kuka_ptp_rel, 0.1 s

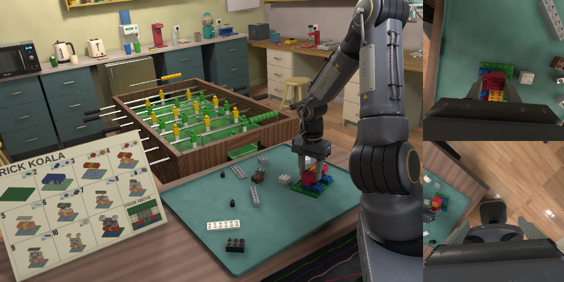R joints 92 -42 97 81 22 95 8, 375 -35 380, 0 0 -100, 0 -100 0, 110. L joints -26 36 -66 120 29 34 100, 345 353 68, 0 0 -100, 44 90 0, 46. Torso joints 571. Base. Camera -637 341 642, 86 29 -41, 28 -96 -10

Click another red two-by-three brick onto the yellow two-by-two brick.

R: PTP_REL {A1 -0.05, A2 0.04, A3 -0.04, A4 0.06, A5 -0.02, A6 -0.03, A7 -0.01}
L: PTP_REL {A1 -0.99, A2 -0.36, A3 -0.95, A4 -0.03, A5 -0.53, A6 0.65, A7 0.45}
L: GRIP(56.3)
